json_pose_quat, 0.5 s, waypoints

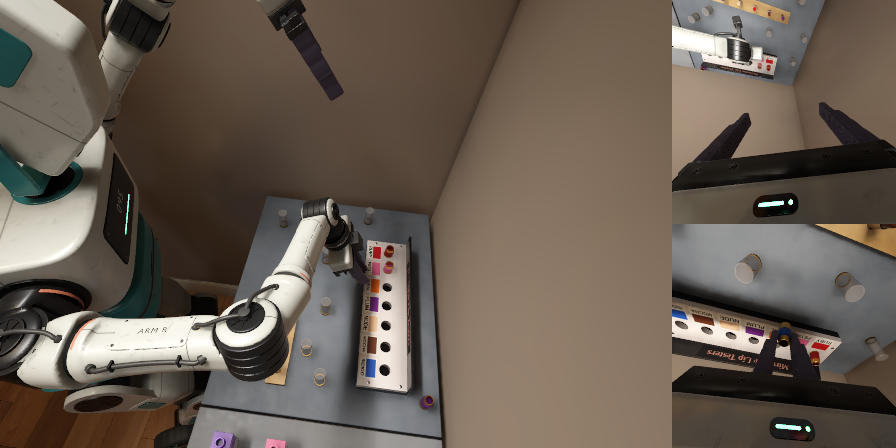R 608 -104 76, 41 -10 -91, 26 97 1, 23. L 533 39 549, 50 0 -86, 0 100 0, 128. Base. Camera 383 -514 858, 21 58 -79, 96 -28 5
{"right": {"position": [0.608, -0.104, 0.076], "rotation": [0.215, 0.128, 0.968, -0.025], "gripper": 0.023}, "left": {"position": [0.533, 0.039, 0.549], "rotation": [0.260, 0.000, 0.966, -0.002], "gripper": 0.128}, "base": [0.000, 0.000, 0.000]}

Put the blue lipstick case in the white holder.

{"right": {"position": [0.597, -0.279, 0.083], "rotation": [0.207, 0.266, 0.940, -0.059], "gripper": 0.000}, "left": {"rotation": [0.260, -0.001, 0.966, -0.002]}}
